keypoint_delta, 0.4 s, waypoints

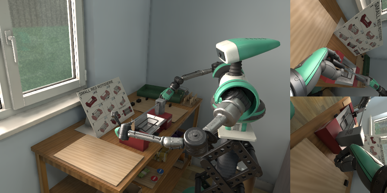R 175 676 1567, -29 90 34, -55 13 -82, 0, tips 15 41 124, 23 50 125, 6 50 125, -10 41 60, -21 41 54. L -67 617 1114, 42 9 90, 70 -66 -26, 26, tips 15 -27 123, 21 -67 125, 4 -69 125, -12 -71 122, -27 -73 110. Base. Camera 789, 2 37 93, 100 -5 0

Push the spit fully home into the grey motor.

R500499500t500503499i499498499m500498499r499500500l500500500 L500500500496504502505495499t500497501i501504501m500504501r500507500l500505500 B500500500
